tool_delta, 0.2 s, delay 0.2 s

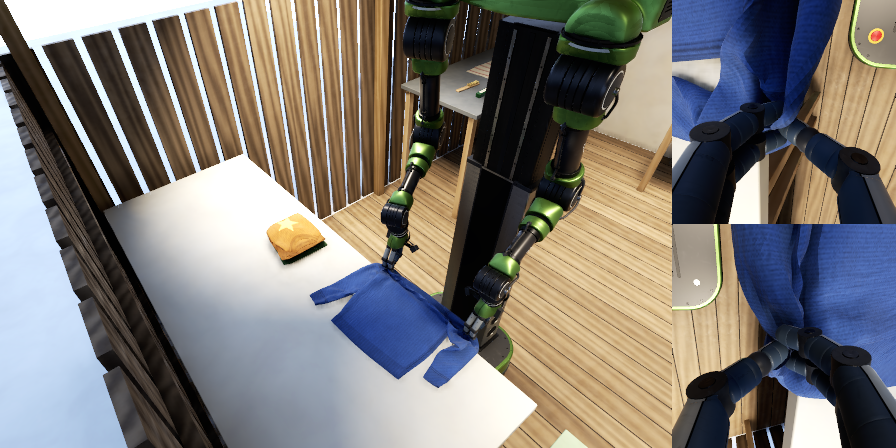R 138 1113 1016, -23 94 -26, -63 -35 -69, 0, tips 0 -5 145, 12 2 148, -12 6 147. L 363 1113 727, -30 94 -17, 77 34 53, 0, tips 0 4 145, 12 -6 147, -12 -4 147. Base. Camera 1134, -4 66 75, 100 5 0

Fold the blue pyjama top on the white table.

R498507501499500500500t500523486i500479488m500479489 L499492502501500500500t500475485i500521489m500520489 B500500500
